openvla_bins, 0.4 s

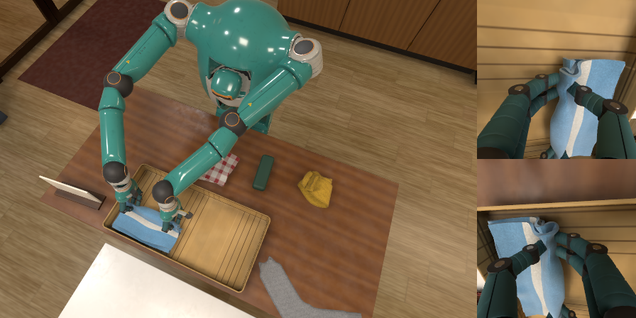R -400 171 1081, -5 55 83, 41 -75 52, 8, tips 0 -21 144, 12 4 147, -12 4 147. L -238 232 1050, -5 56 83, -40 75 -53, 8, tips 0 22 144, 12 -2 147, -12 -3 146. Base. Camera 1878, 0 -44 -90

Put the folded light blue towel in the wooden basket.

129 126 129 128 128 128 0 128 124 132 128 134 131 128 134 132 128 127 128 128 128 128 0 128 131 131 128 122 131 128 122 131 128 128 128
